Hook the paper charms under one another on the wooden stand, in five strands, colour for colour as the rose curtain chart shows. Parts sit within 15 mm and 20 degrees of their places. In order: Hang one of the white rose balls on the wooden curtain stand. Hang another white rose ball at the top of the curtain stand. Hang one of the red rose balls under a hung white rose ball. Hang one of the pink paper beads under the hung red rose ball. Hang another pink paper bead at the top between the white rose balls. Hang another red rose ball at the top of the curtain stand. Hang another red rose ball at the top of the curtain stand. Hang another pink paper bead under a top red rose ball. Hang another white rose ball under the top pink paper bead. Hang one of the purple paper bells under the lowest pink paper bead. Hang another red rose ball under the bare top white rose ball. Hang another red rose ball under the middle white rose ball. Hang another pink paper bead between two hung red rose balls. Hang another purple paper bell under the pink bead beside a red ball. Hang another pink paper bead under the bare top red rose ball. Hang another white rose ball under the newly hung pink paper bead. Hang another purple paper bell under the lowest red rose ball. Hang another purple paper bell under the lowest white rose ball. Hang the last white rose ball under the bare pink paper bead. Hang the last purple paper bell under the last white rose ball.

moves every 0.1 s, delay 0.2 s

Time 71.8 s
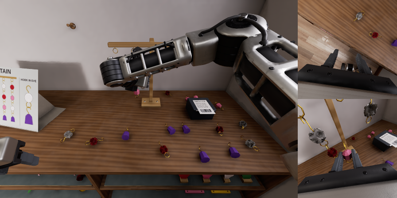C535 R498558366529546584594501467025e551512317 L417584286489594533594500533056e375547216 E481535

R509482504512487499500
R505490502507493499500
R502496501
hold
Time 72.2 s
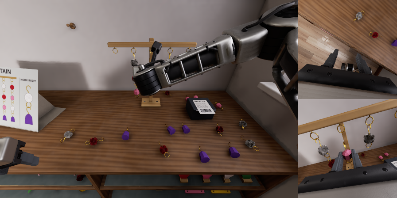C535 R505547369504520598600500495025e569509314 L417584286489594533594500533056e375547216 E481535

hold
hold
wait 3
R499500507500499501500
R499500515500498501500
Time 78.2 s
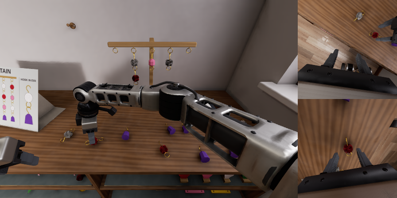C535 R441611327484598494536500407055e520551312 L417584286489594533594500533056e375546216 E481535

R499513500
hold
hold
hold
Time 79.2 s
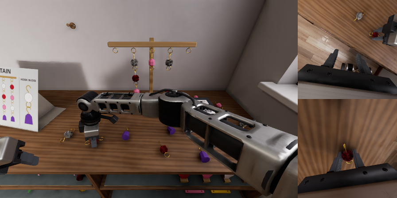C535 R441617327483598494534500406031e519554311 L417584286489594533594500533056e375547216 E481535

R500479500
R504467504502496495500
R510460511505490488500
R516459518509484481500
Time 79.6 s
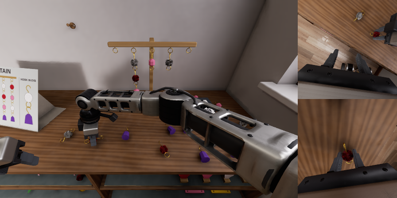C535 R441613327483598494534500406031e520552311 L417584286489594533594500533056e375546216 E481535

R521462524513479476500
R522463528517477475500e477469485
R522462530519477476500e486470489
R521461531521477478500
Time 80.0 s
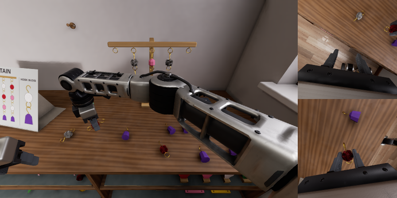C535 R449594336514599510559500419031e509536307 L417584286489594533594500533056e375546216 E481535

R519461531523477480500
R518460531525477482500
R516459531527477485500
R515459530527477488500
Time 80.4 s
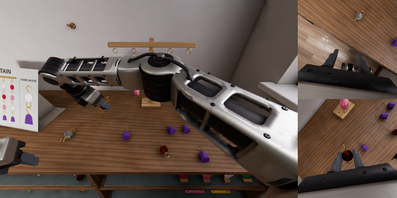C535 R458576349533580550584500445031e511525307 L417584286489594533594500533056e375547216 E481535

R514458529528477490500e530468508
R512460527527478492500
R510464523525481495500
R507472518520485498500
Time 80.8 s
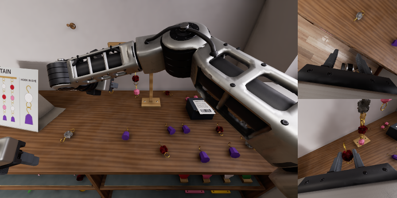C535 R464558363519544587598500478031e524511311 L417584286489594533594500533056e375547216 E481535

R505480512514489499500
R503489506508494499500
R501496502503498500500
hold
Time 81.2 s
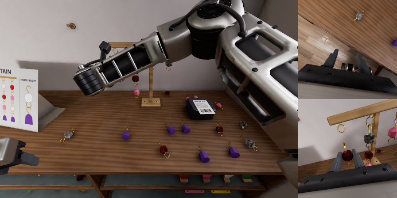C535 R467547370501519598600500499031e533506312 L417584286489594533594500533056e375547216 E481535

hold
R500500500500500500500
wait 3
R500500508
R499500517500500501500
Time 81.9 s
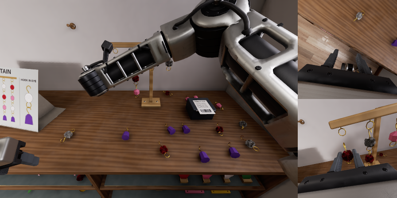C535 R467546370500517598600500500031e533506312 L417584286489594533594500533056e375547216 E481535

R500500522
R500498522
R500494518
R500490512
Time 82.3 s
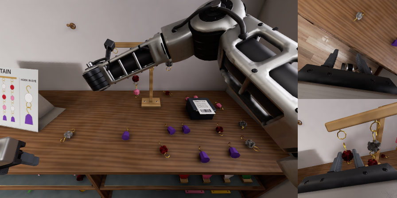C535 R467546377500517598600501500031e533508313 L417584286489594533594500533056e375547216 E481535

R500487506
R500487501
R500492496e501492496
R500498492
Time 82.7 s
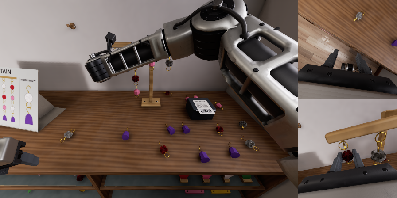C535 R467541382500517598600501500031e534508313 L417584286489594533594500533056e375547216 E481535

R500503491
R500505492
R500506495
R499506497
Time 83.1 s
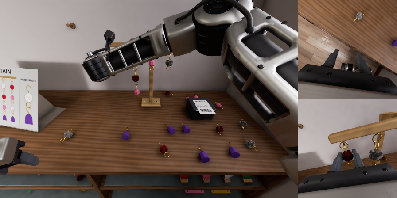C535 R467541378500517598600501500031e534506312 L417584286489594533594500533056e375547216 E481535

R500504499
R500502500
hold
hold
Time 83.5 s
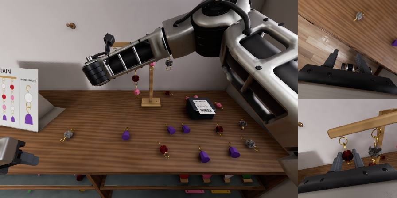C535 R467543378500517599600501500031e533506312 L417584286489594533594500533056e375547216 E481535

hold
R500500500500500500525
hold
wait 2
R500499493
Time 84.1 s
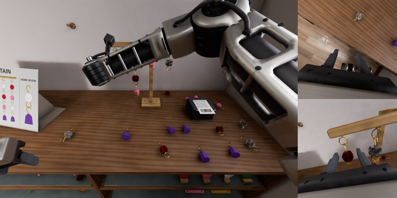C535 R467543378500517598600501500056e533506312 L417584286489594533594500533056e375547216 E481535

R500497480
R506497468498500500500
R516502463495501500500
R530512469490502500500
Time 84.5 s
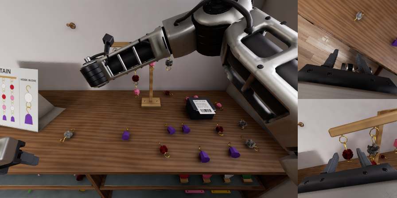C535 R467542374500517598600501500056e534505312 L417584286489594533594500533056e375547216 E481535

R545524482485503500500e538494504
R556531491482504501500
R559533493481504501500
R558534493480504501500
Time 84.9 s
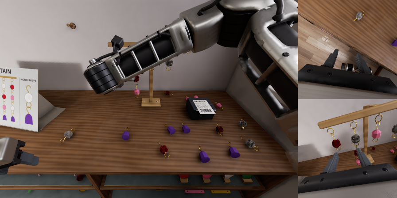C535 R480547361502531595600501498056e545501312 L417584286489594533594500533056e375547216 E481535

R558534492480504501500
R557533492481503501500
R557532491481503501500e556514486
R557532491481504502500e554516481
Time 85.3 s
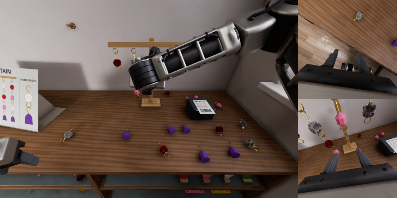C535 R509564357506560580600501492056e576507312 L417584286489594533594500533056e375547216 E481535

R556532491481504502500e554524478
R556532490481504502500e551533475
R556531490481504502500
R556530490482503503500e540532468
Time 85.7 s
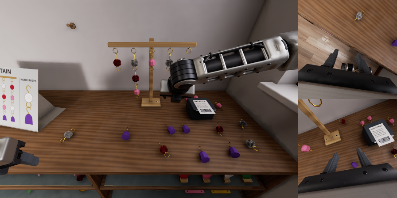C535 R531576353507578562599501487056e595514305 L417584286489594533594500533056e375547216 E481535

R556530490482503503500e533529468
R557530490481504503500
R556529490481504503500
R553528490483503503500
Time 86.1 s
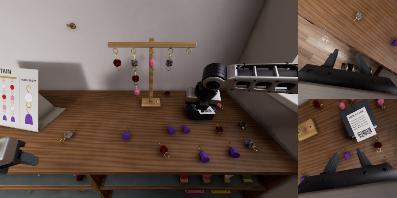C535 R559592348506594533598501481056e615530288 L417584286489594533594500533056e375547216 E481535

R550527490484503503500
R542521492486503503500
R529514495490502502500
R516508497495501501500
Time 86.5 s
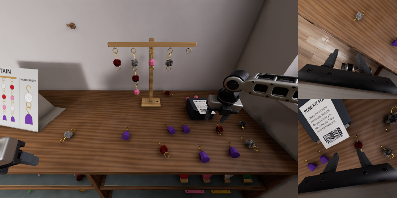C535 R580603344502599510597501476056e620535281 L417584286489594533594500533056e375547216 E481535

R506503499498500500500
hold
hold
hold
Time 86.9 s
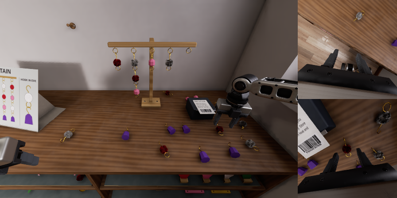C535 R588607343499600500597501474056e620536280 L417584286489594533594500533056e375547216 E481535

hold
R499511501500499500500
R499522501500498500500
R500525501
R500522501500499500500
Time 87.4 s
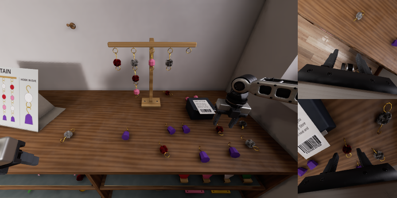C535 R588610343500600500597500476056e619535282 L417584286489594533594500533056e375547216 E481535

R499513501501499500500
hold
hold
hold
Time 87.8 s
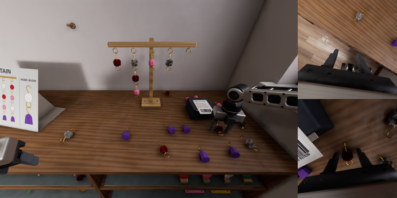C535 R588618343500600500597500477056e618536284 L417584286489594533594500533056e375547216 E481535

hold
R500500500500500500472
hold
hold
hold
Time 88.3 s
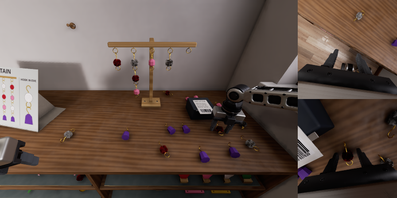C535 R588618343500600500597500477045e618536284 L417584286489594533594500533056e375547216 E481535

R500492500
R500479500
R495467497505499499500
R486460492514497496500
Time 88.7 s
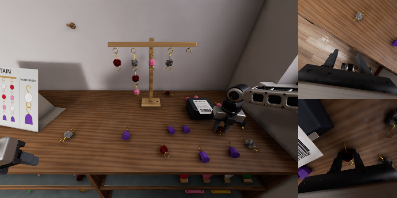C535 R588615343500600500597500477031e619536282 L417584286489594533594500533056e375547216 E481535

R476456492524496495500
R468455498532495494500
R463454509536494494500
R462451521537494495500
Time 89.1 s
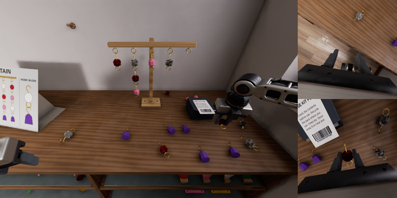C535 R582599341504598521598500481031e623538273 L417584286489594533594500533056e375547216 E481535

R462450529537495496500
R462450534537495496500
R463449536536495497500
R464449535535495498500
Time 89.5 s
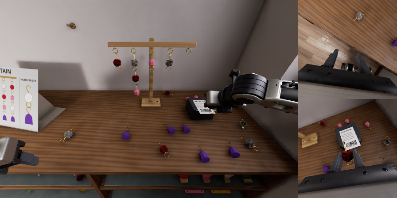C535 R563575351508566575599500490031e622536277 L417584286489594533594500533056e375547216 E481535

R467452532533495498500
R470459527529495499500
R477468520523497500500
R485478513515498500500e488494515
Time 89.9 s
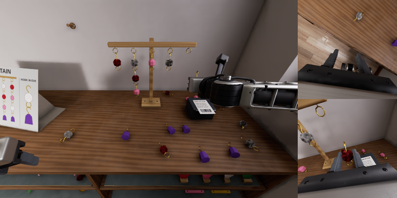C535 R550556364504525597600500496031e616533288 L417584286489594533594500533056e375547216 E481535

R492488507508499499500
R497495503
R500500501501500500500
hold
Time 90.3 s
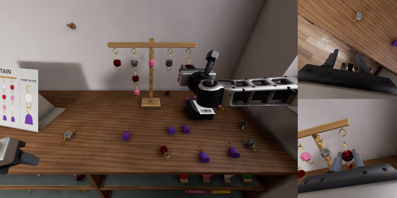C535 R542546370500501600600500500031e610531295 L417584286489594533594500533056e375547216 E481535

hold
hold
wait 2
R501500508
R501500516
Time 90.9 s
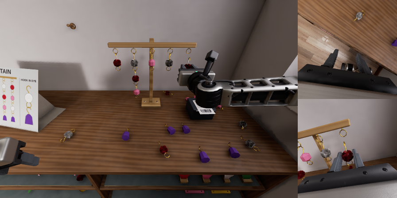C535 R542546371500500600600500500031e610531295 L417584286489594533594500533056e375547216 E481535

R500500520
R499499521
R500495518
R500490512
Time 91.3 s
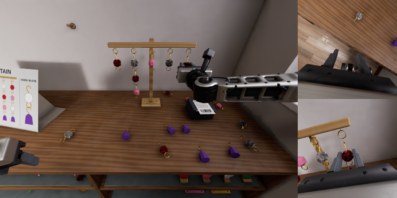C535 R542546379500500600600500500031e608531298 L417584286489594533594500533056e375547216 E481535

R500487505
R500487500
R500493496
R500498493
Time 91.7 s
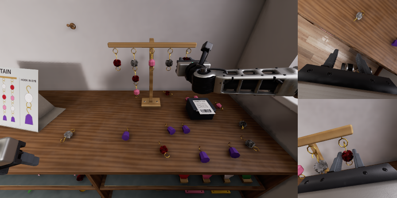C535 R542541382500500600600500500031e607530298 L417584286489594533594500533056e375547216 E481535

R500502492
R501505492
R500507495
R500506498
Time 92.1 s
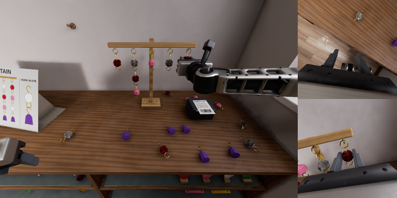C535 R542541379500500600600500500031e608530297 L417584286489594533594500533056e375547216 E481535

R500504499
R500502499
hold
hold
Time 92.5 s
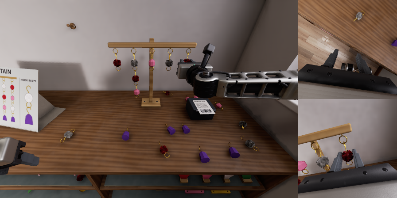C535 R542543378500500600600500500031e608531297 L417584286489594533594500533056e375547216 E481535

hold
R500500500500500500525
hold
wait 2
R500500493
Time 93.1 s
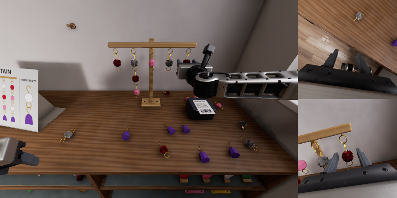C535 R542543378500500600600500500056e608531297 L417584286489594533594500533056e375547216 E481535

R500500480
R505504470498502500500
R514510467494507500500
R527522477488514501500
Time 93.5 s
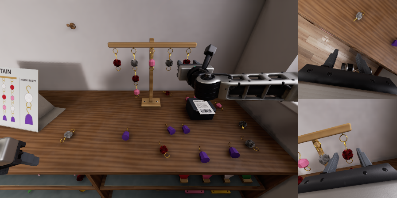C535 R543543372500500600600500500056e611532294 L417584286489594533594500533056e375547216 E481535

R542535494482521503500e501498498
R552543505478527505500e499498502
R555545506477529508500e497499503
R552545505478529510500
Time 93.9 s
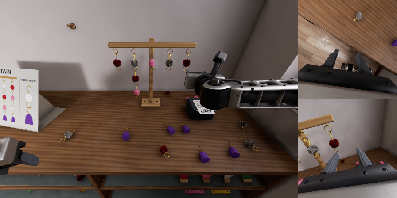C535 R557555365524522595597501475056e612532293 L417584286489594533594500533056e375547216 E481535

R548541505479530512500
R542537504481530515500
R536533503484531517500
R530529504486531518500
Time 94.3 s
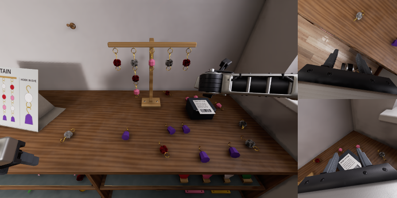C535 R579574367554556563576500435056e610532295 L417584286489594533594500533056e375547216 E481535

R524525505488531518500
R519521505491531519500
R515518506494532520500
R512516507497532520500e487502511
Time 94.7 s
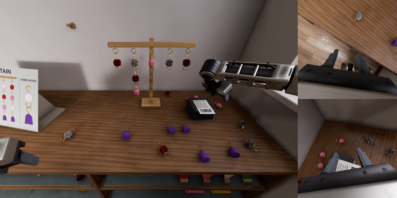C535 R592586369556580522537500407056e604533301 L417584286489594533594500533056e375547216 E481535

R510514508500532520500e488503511
R509512509502532520500e490504508
R509512511504532520500
R509512512507532519500
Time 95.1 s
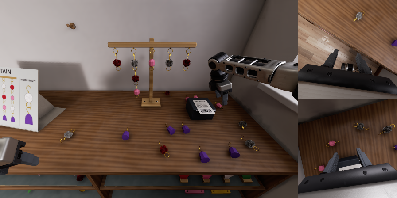C535 R597593373531595496487500401056e599534306 L417584286489594533594500533056e375547216 E481535

R509512513510532518500
R510511515512532516500
R511511516513532515500
R511511516515532514500
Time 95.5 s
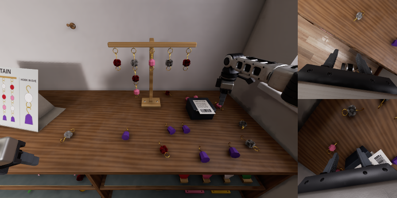C535 R600598377504600498447500416056e598538307 L417584286489594533594500533056e375547216 E481535

R512510517517532511500
R513509517518532509500
R513508516518530507500
R511506513515524504500
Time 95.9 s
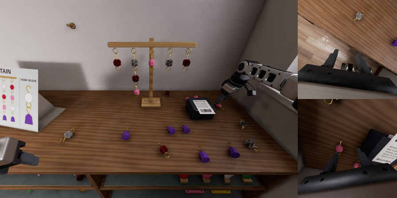C535 R605603385488597523412500452056e604541301 L417584286489594533594500533056e375547216 E481535

R508504509511517502500
R505503505507510501500e505497495
hold
hold
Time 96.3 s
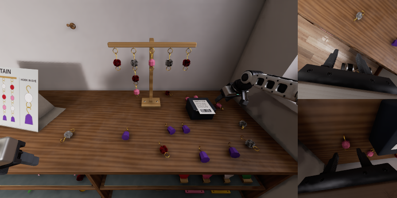C535 R610606391495587548401500490056e611542294 L417584286489594533594500533056e375546216 E481535

hold
R500500500500500500500
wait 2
R499512497500501500500
R498522496500502500500
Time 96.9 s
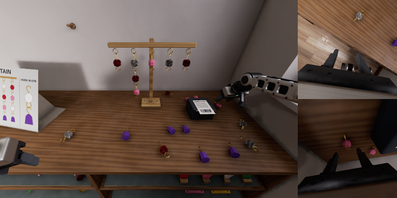C535 R611606391496587550400500491056e611542293 L417584286489594533594500533056e375547216 E481535

R498525500
R499521504
R500513503
hold
